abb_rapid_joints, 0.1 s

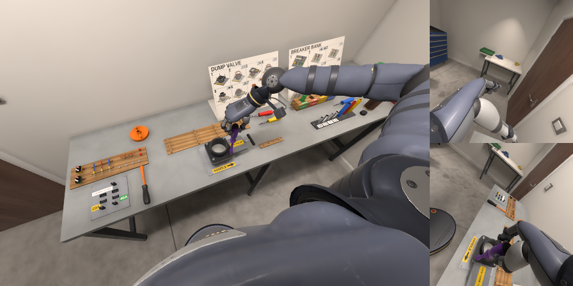R joints 87 71 -105 112 111 -47 -52, 431 -239 1118, 1 -1 -100, 17 98 -1, 20, tips 15 28 124, 24 60 125, 5 65 125, -11 43 56, -22 42 51. L joints -1 139 22 138 -97 103 14, 397 405 1463, 74 40 -54, 48 -88 0, 96, tips 15 12 123, 21 -106 124, 4 -106 125, -13 -107 122, -28 -104 102. Torso joints 916. Base. Head -22 57. Camera 114 -25 1614, 50 -21 -84, -38 -93 0
T_ROB_R: MoveAbsJ [86.8,70.7,-105.2,112.4,110.6,-46.8,-52.0], vmax, fine, tool0;
T_ROB_R: g_MoveTo 20.0;
T_ROB_R: Set_thumb [14.8,27.8,124.1];
T_ROB_R: Set_index [24.5,60.3,125.1];
T_ROB_R: Set_middle [5.2,65.4,124.7];
T_ROB_R: Set_ring [-10.5,43.3,55.7];
T_ROB_R: Set_little [-22.0,41.6,50.7];
T_ROB_L: MoveAbsJ [-1.4,138.8,22.3,138.1,-96.8,102.7,13.8], vmax, fine, tool0;
T_ROB_L: g_MoveTo 96.0;
T_ROB_L: Set_thumb [15.1,12.0,123.1];
T_ROB_L: Set_index [21.1,-105.7,124.2];
T_ROB_L: Set_middle [4.0,-106.2,125.3];
T_ROB_L: Set_ring [-12.5,-106.9,121.5];
T_ROB_L: Set_little [-28.1,-104.4,102.2];
Set_torso [916.0];
Set_base [0.0,0.0,0.0];
Set_head [-22.3,57.3];

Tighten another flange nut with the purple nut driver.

T_ROB_R: MoveAbsJ [87.5,73.9,-108.0,119.2,91.9,-38.0,-21.5], vmax, fine, tool0;
T_ROB_R: g_MoveTo 5.2;
T_ROB_R: Set_thumb [17.8,51.8,116.0];
T_ROB_R: Set_index [22.1,49.8,122.1];
T_ROB_R: Set_middle [6.2,51.8,119.1];
T_ROB_R: Set_ring [-10.7,43.6,55.5];
T_ROB_R: Set_little [-21.4,41.1,51.6];
T_ROB_L: MoveAbsJ [-1.9,139.0,22.4,137.7,-97.0,102.5,13.7], vmax, fine, tool0;
Set_base [-0.1,0.0,0.0];
Set_head [-22.2,57.2];
